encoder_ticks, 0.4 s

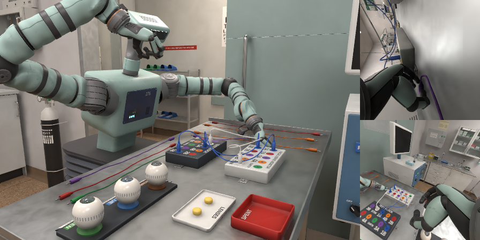R joints 112 113 -47 123 -83 89 -145, 380 -240 1192, 0 50 -87, 100 -1 0, 10, tips 14 23 90, 15 56 91, 5 36 63. L joints 84 65 -78 107 47 -36 6, 635 135 862, 73 14 -67, -20 98 0, 10, tips 14 -24 90, 15 -56 91, 6 -37 62. Torso joints 155. Base. Camera 858 -873 1194, -51 83 -21, 85 52 0
3322,3332,1514,3452,1101,3060,400,10,14,23,90,15,56,91,5,36,63,3006,2788,1161,3261,2581,1644,2114,10,14,-24,90,15,-56,91,6,-37,62,155,0,0,2048

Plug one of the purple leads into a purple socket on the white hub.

3322,3332,1514,3452,1101,3060,400,10,14,23,90,14,56,92,5,36,62,3006,2788,1160,3259,2581,1645,2112,0,15,-31,88,16,-48,89,6,-37,58,155,0,0,2048
